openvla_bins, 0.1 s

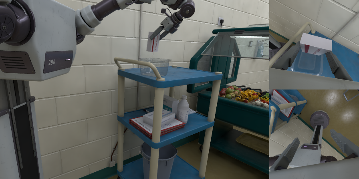R 26 -223 394, -23 85 47, 0 48 -87, 104. L 124 -304 969, -62 44 65, 64 -20 75, 79. Camera 528, 3 -97 -26

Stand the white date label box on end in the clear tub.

128 128 128 128 128 128 255 130 132 128 125 127 124 191
